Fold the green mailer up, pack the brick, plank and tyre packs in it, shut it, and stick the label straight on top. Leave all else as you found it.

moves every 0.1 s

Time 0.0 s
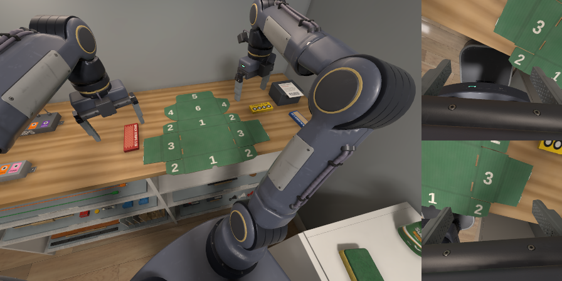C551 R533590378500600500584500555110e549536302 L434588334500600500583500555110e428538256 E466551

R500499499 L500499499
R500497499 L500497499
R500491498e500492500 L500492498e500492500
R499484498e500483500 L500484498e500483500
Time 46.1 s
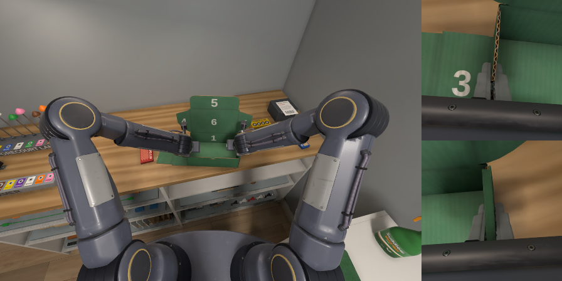C550 R530665380503582557600500495009e566556314 L472666379502583556600500497003e422564319 E500550

R499517501
R499517501502499500500
hold
R500517501503500501507
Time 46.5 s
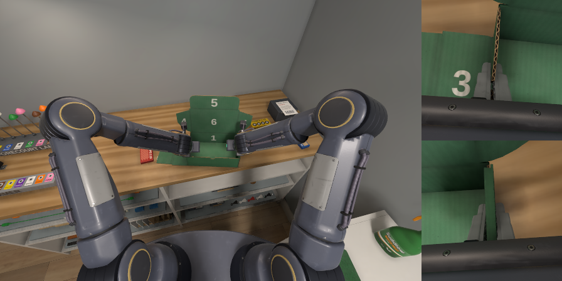C550 R530665380502582557600499497011e565556314 L472666379502583556600500497003e422564319 E500550

R500516501502502502507
R500511501
R500506501
R500505501
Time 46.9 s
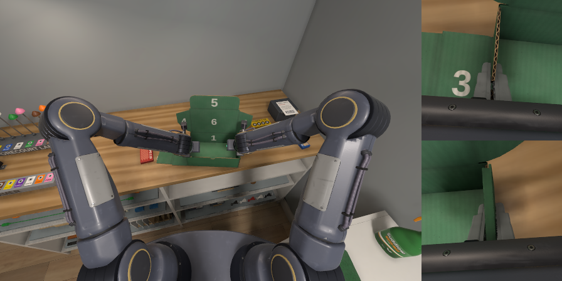C550 R530665379502583556600501496010e566556313 L472666379502583556600500497003e422564319 E500550

hold
hold
R499505502504500499490 L501506501502499501523
hold
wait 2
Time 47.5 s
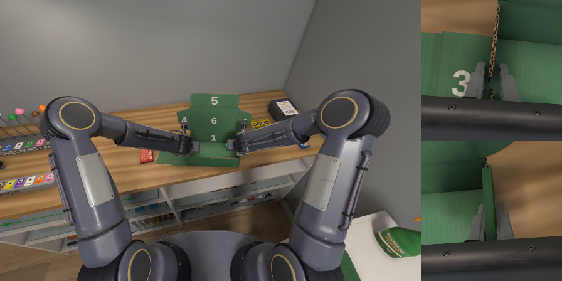C550 R530665379502583556600500495009e565556313 L473666379502583556600500497025e422564319 E500550

hold
R499506501503499500500
L500492501
L499467502
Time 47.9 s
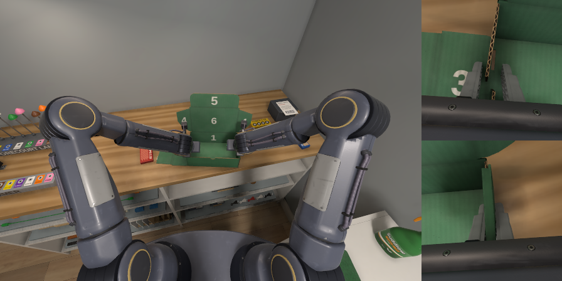C550 R530665379502583556600500496009e565556313 L472665378501583556600500497026e422563318 E500550

L493446503501500498474
L483444502496501495500
L470459504490502492500
L459479507485503489500e458509481
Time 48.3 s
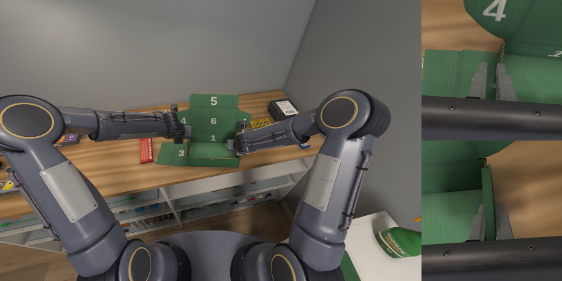C550 R530665379502583556600500497009e565556313 L465644380507586550600494497005e414553303 E500550

R501506501503501501500 L452494509483504486500e450526491
R501505501504501504500 L448500508484504483500e450536495
R502505502504501508500 L445503506486504480500e451542494
R503505502504501512500 L445506504492503478500e453546490
